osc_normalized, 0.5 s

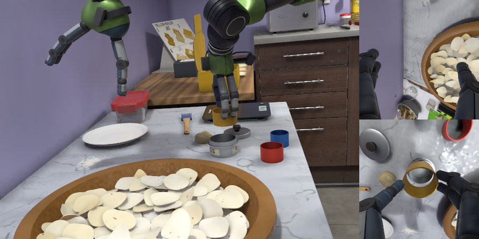R 487 0 116, 0 -1 -100, -35 94 -1, 53, tips 0 -34 145, 12 36 147, -12 36 147. L 727 222 262, 48 0 -88, -88 0 -48, 126, tips 0 75 145, 12 -74 147, -12 -74 147. Base. Camera 407 924 364, 20 -94 -28, -98 -18 -10

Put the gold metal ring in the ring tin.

[0.005, 0.012, -0.006, -0.003, -0.004, 0.007, 0.40, 0.000, 0.000, 0.000, 0.000, 0.000, 0.000, 0.000, 0.000, 0.000, 0.000, 0.000, 0.000, 0.000, 0.000, 0.000, -1.00, 0.000, 0.000, 0.000, 0.000, 0.000, 0.000, 0.000, 0.000, 0.000, 0.000, 0.000, 0.000]
